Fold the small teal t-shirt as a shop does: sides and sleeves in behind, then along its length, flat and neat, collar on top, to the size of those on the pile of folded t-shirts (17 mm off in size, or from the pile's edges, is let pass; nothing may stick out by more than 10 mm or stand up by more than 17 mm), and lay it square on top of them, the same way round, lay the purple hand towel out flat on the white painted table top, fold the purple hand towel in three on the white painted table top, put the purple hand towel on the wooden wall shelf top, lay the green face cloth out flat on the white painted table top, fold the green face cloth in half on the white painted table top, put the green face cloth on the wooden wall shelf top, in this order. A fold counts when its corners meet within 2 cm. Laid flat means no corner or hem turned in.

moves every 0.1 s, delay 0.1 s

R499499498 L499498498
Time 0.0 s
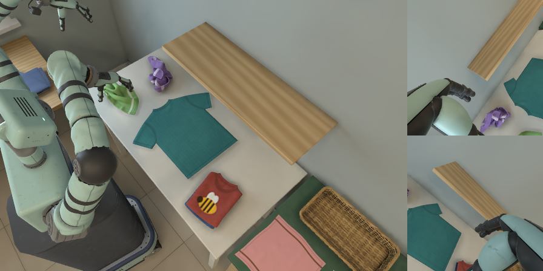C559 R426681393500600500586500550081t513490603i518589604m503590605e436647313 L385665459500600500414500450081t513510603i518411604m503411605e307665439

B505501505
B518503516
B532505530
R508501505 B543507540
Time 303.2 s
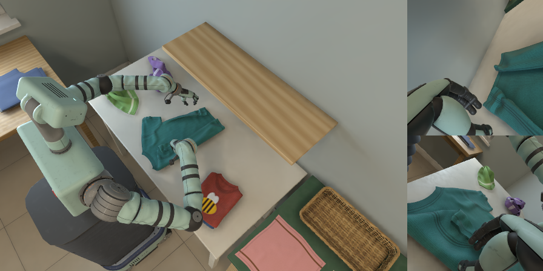C559 R465804404500600500450500586026t513520604i517559605m503558605e485765313 L482802475514599502401514492028t513481605i517441605m504441605e380754466

R485495513500504500500t500503500i500499500m500499500 L500500495504511500500i500499500m500498500
R480494517500504500500t500499500 L501501494505513500500
R477494520500505500500 L501501494506515501500
R476494522500506500500 L501501493506516501500
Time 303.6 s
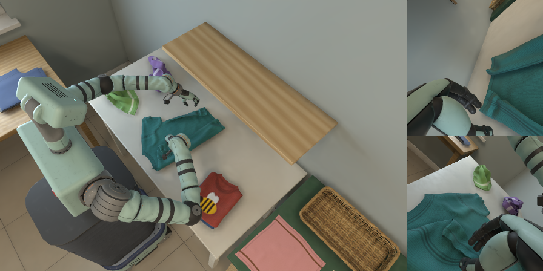C559 R457803411500600500456500590023t513522604i517557605m503557605e484766321 L482803473514599507402513513031t512482605i518440605m504439605e381753465

R475495523500506500500 L501501493506516500500
R475496523501506500500 L501501494506516500500
R475497524501506500500 L501502494506516501500
R473498525500506500500 L501502493506516501500
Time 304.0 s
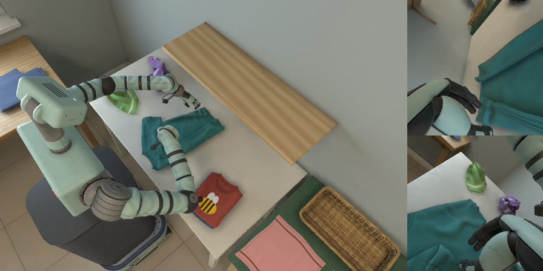C559 R446801422500600500464500593024t513521604i517557605m503557605e480769333 L483804470515598512408510538031t512482605i518440605m504439605e385753463

R472499525500506500500e481508530 L500502494505516501500
R472500526501507500500 L500503494505516501500
R472501527501508500500 L500503494505516500500
R471502528501508500500 L500503494505517500500
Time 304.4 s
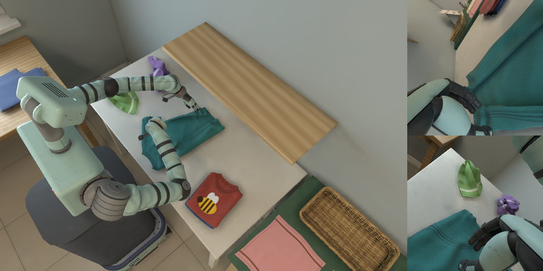C559 R434802434499600499474501597024t513521604i517557605m503557605e471771347 L484806468518597516420505560031t512482605i518440605m504439605e389753460

R471503528501507499500 L500503495505516501500
R472504527501506499500 L500503495504514501500
R478504521501505500500 L499502495503511501500
R484502515501504500500 L499500496503508501500
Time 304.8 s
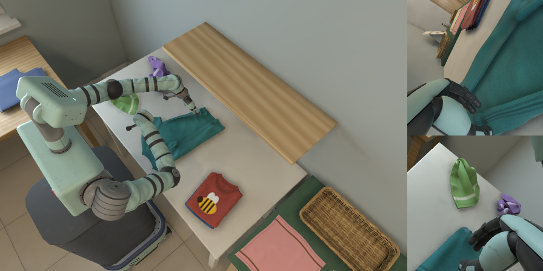C559 R422804446500600499484500599024t513521604i517558605m503557605e460772358 L484808467521596517435500576031t512482605i518440605m504439605e394753457

R492500507 L499499497502505500500
R498499501
hold
hold
hold
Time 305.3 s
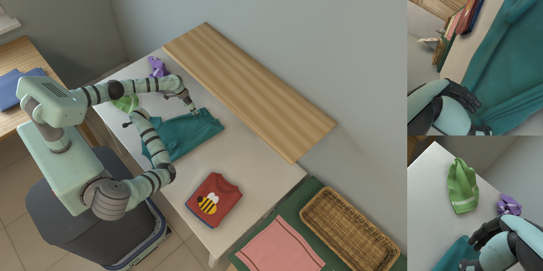C559 R420805448500600500485500599024t513521604i517558605m503557605e458772360 L484809466521596518438499579031t512482605i518440605m504439605e395752456

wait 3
R500507510500504500500 L497502497502504501500
R500517520500507500500 L495507496503508501500
R500521519500507500500e491492515 L495511496503510501500
R501521514500506500500e499488513 L496513496503510502500
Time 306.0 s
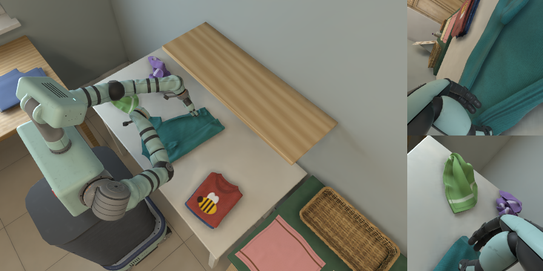C559 R420810454500600499492501600024t513521604i517558605m503557605e454770365 L483811466522596519445496583031t512482605i518440605m504439605e397753454

R502512506e500492508 L497508496502506502500
R501502501501501500500e500497502
Re501499501
hold
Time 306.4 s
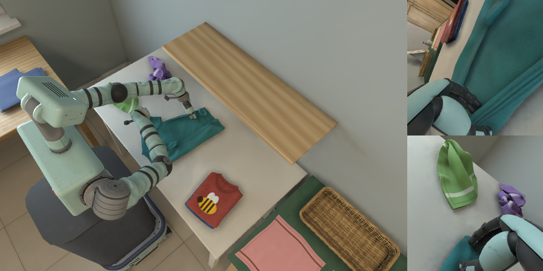C559 R421815457500600500496500600024t513521604i517558605m503557605e454768367 L483815465522596519451494587031t512482605i518440605m504439605e399752452

hold
hold
hold
hold
L498497497
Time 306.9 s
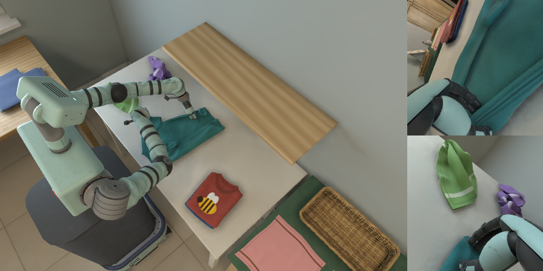C559 R421815457500600500496500600024t513521604i517558605m503557605e454768367 L483815465521596519451494587031t512482605i518440605m504439605e399752452

hold
hold
hold
hold
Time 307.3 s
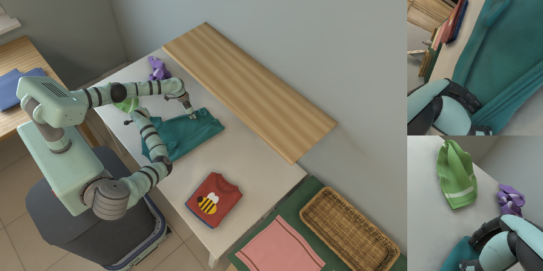C559 R421815457500600500496500600024t513521604i517558605m503557605e454768367 L482815465521596519451494587031t512482605i518440605m504439605e398752452

R500499498
R499501498
R499502499
R500501499
R500501499
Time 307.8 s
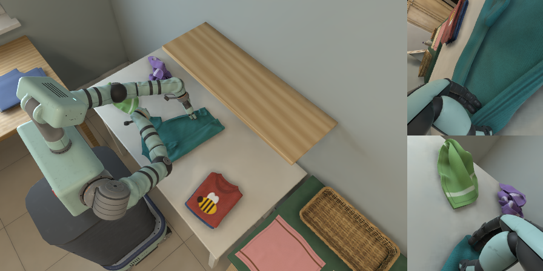C559 R421816457500600500496500600024t513521604i517558605m503557605e454769366 L482815465521596519451494587031t512482605i518440605m504439605e399752452

R500502499
R500502499
R500502498t500501500
Rm500501500
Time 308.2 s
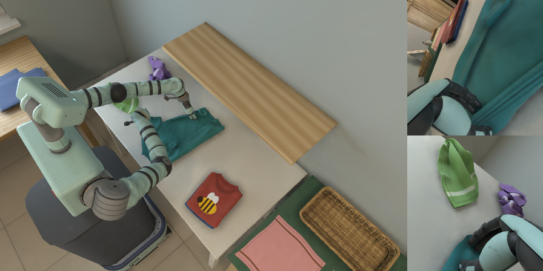C559 R421816457500600500496500600024t513521604i517557605m503557605e453769366 L482815464521596519451493587031t512482605i518440605m504439605e399752452

R500502499
Rt500501501
hold
Rt500505499i500497499m500499500
Rt501509498i500494499m500497500
Rt501507498i500495499
Rt500503499i500499500m500499500
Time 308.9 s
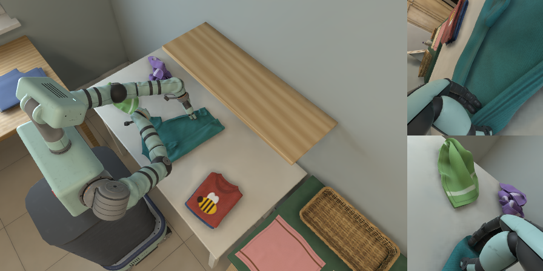C559 R421817457500600500496500600015t513527603i517553604m503555604e453769367 L482815464521596519451494587031t512482605i518440605m504439605e399752452

Rt500499500
Rt500498501
Rt500505499i500497499m500498500
R500502497t502516495i500489497m500494499 L499498499
R500502495t503528487i499481493m500490497
R500501495t504527486i499482493m501490497
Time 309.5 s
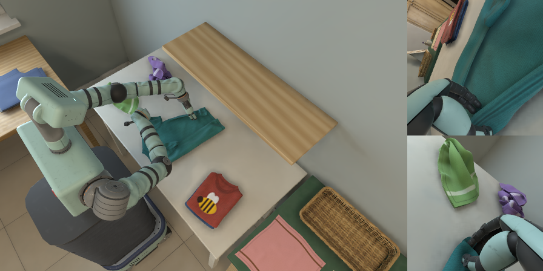C559 R421817456500600500496500600003t514534601i517548603m503551603e454769366 L482815465521596519451494587031t512482605i518440605m504439605e399752452

R500501496i500483492m501492497
Rt504524486i501482492m500494498
Rt505525486i502481492m500493498
Ri501480491m500493497
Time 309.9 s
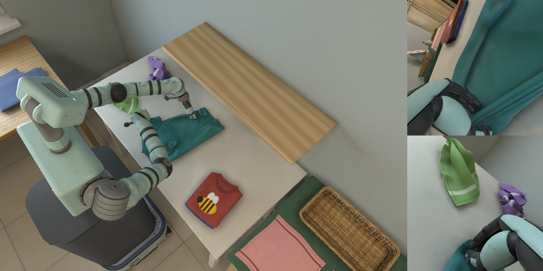C559 R421817455500600500496500600000t513536601i517548603m504546602e454770365 L482815465521596519451494587031t512482605i518440605m504439605e399752452

Rt504526485i499480491m501493497
Ri499479490m500492497
Rt504527485
Rt504527484
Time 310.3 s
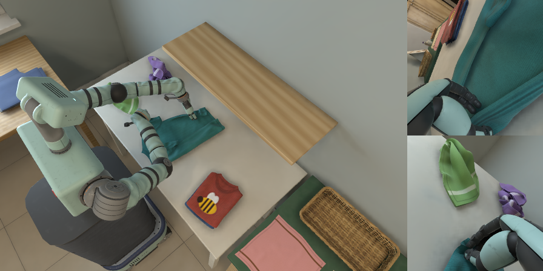C559 R421817455500600500496500600000t514535602i517547604m503544603e454770365 L482815465521596519451494587031t512482605i518440605m504439605e399752452

Rt504528483i499478489m501492496
hold
Rt504529483
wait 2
Ri499477489 L499499499t500493499i500504500m500505500
Rm501492496
L499499499t500494500i500504500
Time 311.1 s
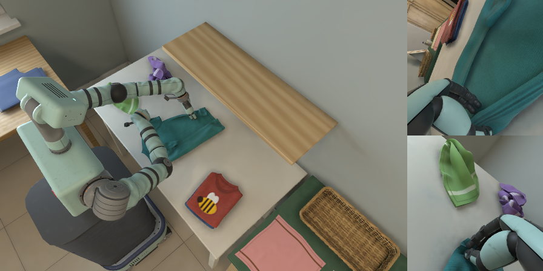C559 R421817455500600500496500600000t514535603i517547605m503544603e454770365 L483815465521596519451493587026t512480605i518441605m504441605e399752452

Rt504530482i499477488m501492496 Lt500496500i500504500m500505500
Li500504500
Rm502492496 Lt500496500i500504500m500505500
Rt504531482i499477488 Lt500496500i500505500m500505500
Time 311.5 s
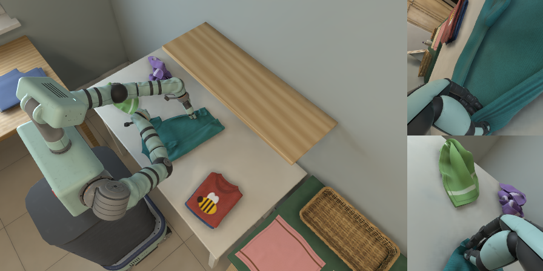C559 R421817455500600500496500600000t513535603i517547605m502543603e454770365 L483815465521596519451494587016t513475604i517446605m504447605e399752451

Lt500496500i500505500m500505500
Lt500496500i500505500m500505500
Rm500491495 Lt500496500i500505500m500505500
Rt504531481i498476487 Lt500495500i500505500m500505500
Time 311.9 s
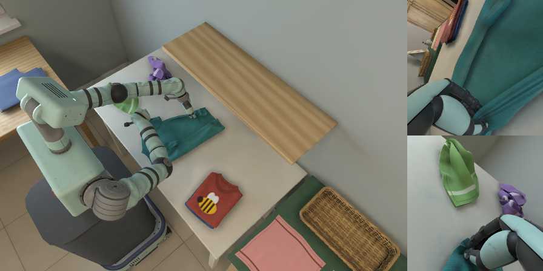C559 R421817455500600500496500600000t514535603i518547605m504543604e454769365 L483815465521596519451493587006t513470605i517452605m504453605e399752451

Lt500495500i500505500m500505500
Lt500495500i500506500m500505500
Lt500493500i500507499m500506500
Lt500492499i500507498m500506499
